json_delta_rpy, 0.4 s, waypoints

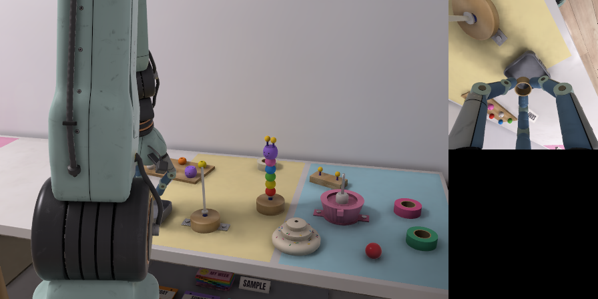R 277 208 64, 19 13 -97, -56 83 0, 25, tips 0 -21 146, 18 10 146, -17 10 146. Base. Camera -338 -360 475, 79 49 -37, 51 -86 -4

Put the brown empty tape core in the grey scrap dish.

{"arm": {"position": {"x": -0.6, "y": 1.8, "z": -11.0}, "grip": 0.07, "thumb": {"thumb_x": 0.0, "thumb_y": 10.1, "thumb_z": -4.3}, "index": {"index_x": -12.4, "index_y": -7.4, "index_z": -6.0}, "middle": {"middle_x": 12.6, "middle_y": -7.7, "middle_z": -6.2}}, "base": {"forward": 0.1, "left": 0.0, "turn_left": 0.0}}
